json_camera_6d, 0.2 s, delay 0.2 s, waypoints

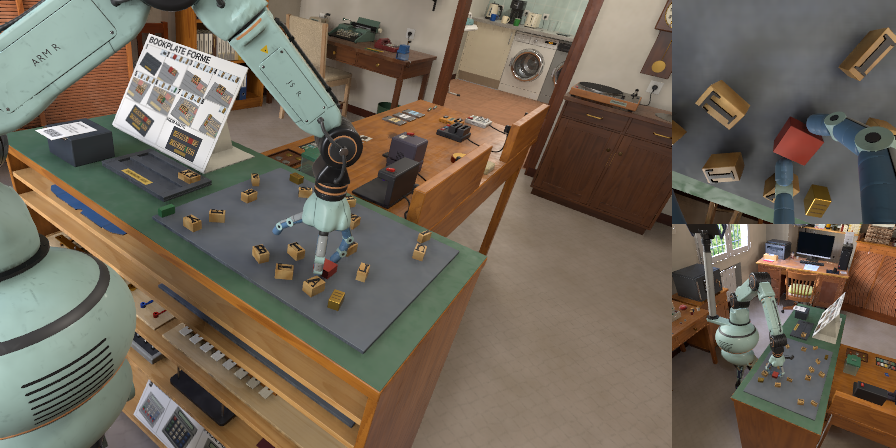R -32 71 890, -14 85 51, 83 39 -41, 101, tips 0 -111 126, 28 16 147, -28 16 146. Base. Camera 1412, 14 -85 -51
{"arm": {"position": [-0.032, 0.071, 0.890], "rotation": [0.546, -0.364, 0.754, 0.825, 0.387, -0.411], "gripper": 0.101, "thumb": [0.000, -0.111, 0.126], "index": [0.028, 0.016, 0.147], "middle": [-0.028, 0.016, 0.146]}, "base": [0.000, 0.000, 0.000]}

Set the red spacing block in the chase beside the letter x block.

{"arm": {"position": [-0.033, 0.072, 0.890], "rotation": [0.547, -0.365, 0.754, 0.825, 0.387, -0.411], "gripper": 0.095, "thumb": [0.000, -0.111, 0.126], "index": [0.024, 0.014, 0.147], "middle": [-0.023, 0.014, 0.147]}, "base": [-0.001, 0.000, 0.000]}
